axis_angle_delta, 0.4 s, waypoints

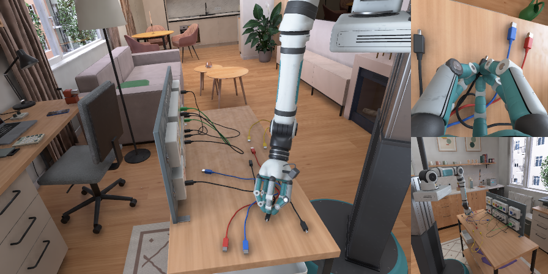R 244 534 840, -3 62 -79, 96 -19 -19, 10, tips 0 -13 146, 12 -4 145, 8 10 145, -7 13 146, -12 -6 146. Base. Camera 108 1088 1410, 45 -75 -48, -88 -47 -9

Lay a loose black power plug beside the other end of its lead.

position: 5.8 1.1 -0.1; rotation: -0.02 0.00 -1.00 25.3; gripper: 0.0; thumb: 0.0 0.2 -0.1; index: -0.1 0.0 -0.1; middle: -0.2 -0.2 -0.1; ring: 0.1 -0.4 -0.2; little: 0.4 0.2 -0.2
